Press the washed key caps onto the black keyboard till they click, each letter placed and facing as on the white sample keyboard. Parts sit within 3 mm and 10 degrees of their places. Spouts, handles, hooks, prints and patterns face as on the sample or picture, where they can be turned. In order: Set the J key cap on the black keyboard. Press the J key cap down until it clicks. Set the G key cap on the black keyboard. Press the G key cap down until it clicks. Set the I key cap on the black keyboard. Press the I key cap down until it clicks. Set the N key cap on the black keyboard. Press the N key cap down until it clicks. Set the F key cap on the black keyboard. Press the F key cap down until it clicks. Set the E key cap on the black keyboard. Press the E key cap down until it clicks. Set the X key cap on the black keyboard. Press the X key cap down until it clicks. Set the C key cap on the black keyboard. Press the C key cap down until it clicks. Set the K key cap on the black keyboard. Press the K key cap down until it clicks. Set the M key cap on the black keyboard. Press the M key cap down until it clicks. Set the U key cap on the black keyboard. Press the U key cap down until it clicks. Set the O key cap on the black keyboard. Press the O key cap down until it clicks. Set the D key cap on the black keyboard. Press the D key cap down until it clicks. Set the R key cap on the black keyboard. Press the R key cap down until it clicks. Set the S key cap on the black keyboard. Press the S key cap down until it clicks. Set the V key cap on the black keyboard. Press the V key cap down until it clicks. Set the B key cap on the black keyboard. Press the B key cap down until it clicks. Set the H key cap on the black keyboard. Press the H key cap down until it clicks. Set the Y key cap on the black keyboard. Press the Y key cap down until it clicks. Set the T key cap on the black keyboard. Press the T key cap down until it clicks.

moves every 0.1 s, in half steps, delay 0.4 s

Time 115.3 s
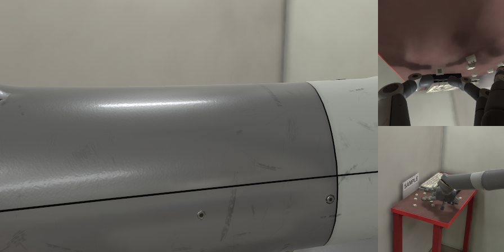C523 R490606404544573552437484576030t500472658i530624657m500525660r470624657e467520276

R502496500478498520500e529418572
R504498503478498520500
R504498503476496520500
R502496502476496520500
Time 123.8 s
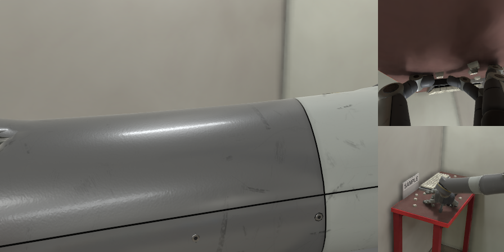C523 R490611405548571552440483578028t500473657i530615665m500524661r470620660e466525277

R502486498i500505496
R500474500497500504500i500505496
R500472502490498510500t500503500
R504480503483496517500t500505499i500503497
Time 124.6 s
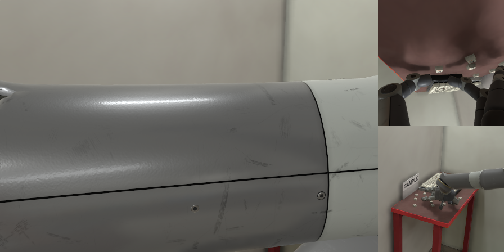C523 R490606404545574550440484579034t500468659i530623658m500525660r470624657e466518279

R502496502477496524500
R502496502475498524500e542426583
R504496503475498524500
R502496502478498522500
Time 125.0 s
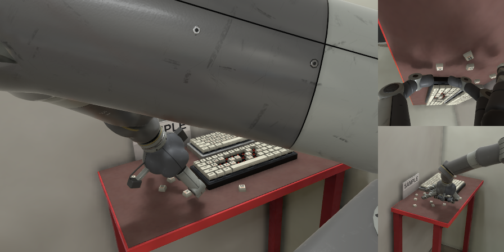C523 R490605405531588537440488579030t500472658i530625657m500525660r470624657e470495293

R504496503478498520500
R502498502480498519500
R500498502485500516500
R500498500490500510500
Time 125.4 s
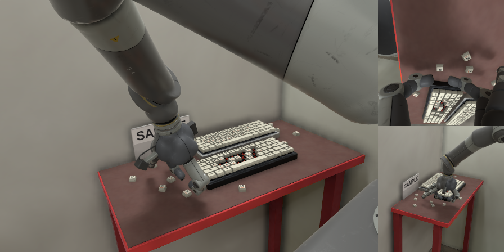C523 R490605405513597521440491579029t500473658i530625657m500525660r470624657e479479311

R502500500495500507500
R502500500497500504500
hold
hold
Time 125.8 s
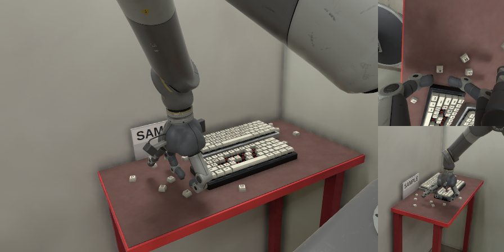C523 R490604405500600507440494579029t500473658i530625657m500525660r470624657e488471325

hold
R500488500
R498478500
R496488497
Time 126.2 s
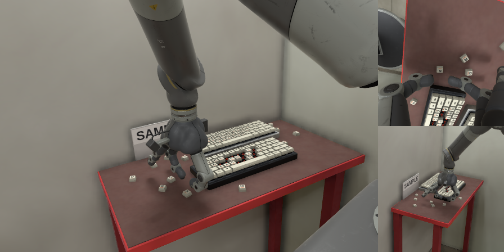C523 R491604405497600504439495579029t500473658i530625657m500525660r470624657e489470327

R495506495498498498500
R497520495
R498528498e486518508
R500520500e489514506
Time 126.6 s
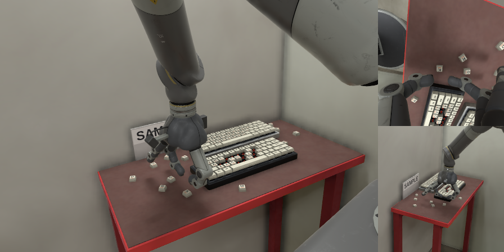C523 R490601405497600504439494579029t500473658i530625657m500525660r470624657e490469326

R500510500e495506503
Re500502502
hold
hold
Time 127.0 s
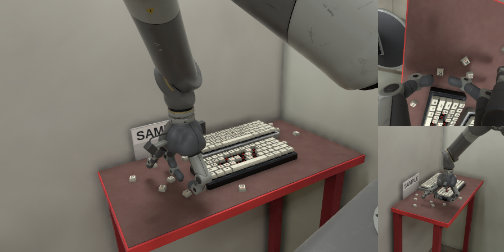C523 R490606404498600503439496579029t500473658i530625657m500525660r470624657e488471327

R498514500t500507500m500492500
R498528500t500510500m500488500
R498526500t500510500
R498514500t500508500m500495500
R500506500t500501500m500497500
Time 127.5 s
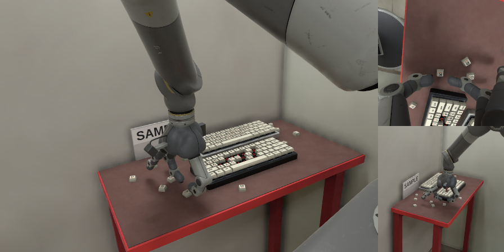C523 R490606404498600504439496579029t500473658i530625657m500525660r470624657e488472327

Rt500497499m500499499
R500500500t500498498i500496503m500496498r500496503
Ri500493506r500493506
Rt500501499i500493506m500497499r500492506
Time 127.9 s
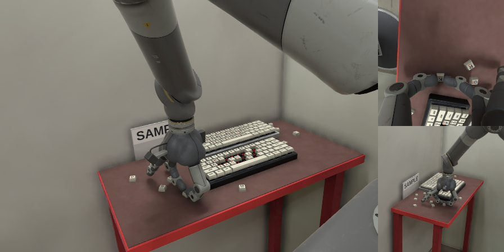C523 R489611404498600503439496579009t500482658i530625657m500515660r470624657e486475329

Ri500493505r500493505
Ri500493505r500493505
Ri500494504
Rr500496503
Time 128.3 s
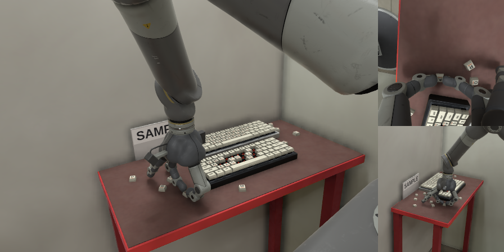C523 R489611404498600504439496579010t500480657i530621660m500513659r470621660e486475329

R500498500
hold
R500494500
R502486500
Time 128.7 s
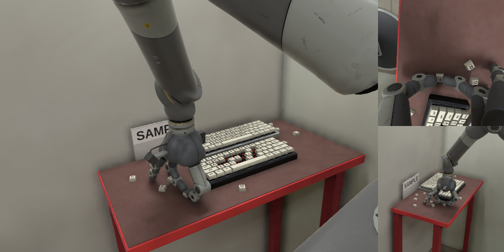C523 R489611404498600504439496579010t500480657i530613666m500513659r470613666e486475329

R504474501500498500500
R508462503500494500500
R518454513500484500500e524472500
R534454525500474500500e532470514
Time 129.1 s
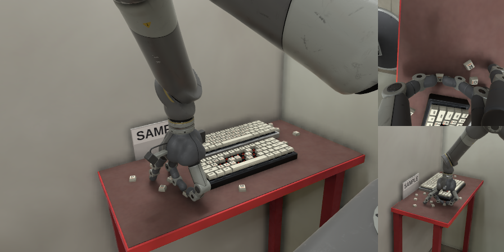C523 R489611404498600504439496579010t500480657i530611667m500513659r470611668e487474329

R550468536500462500500e542472536
R563484544500452500500e547480553
R568494549500448500500e550486562
R568498551500448502500e551490564
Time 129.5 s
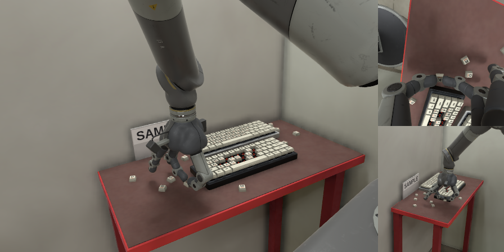C523 R491603405497600504434495575010t500480657i530611667m500513659r470611668e490469328

R568498549500448502500e552496562
R568500549500446500500e550498558
R568500549502446500500e551500556
R568500549502448502500e551504554
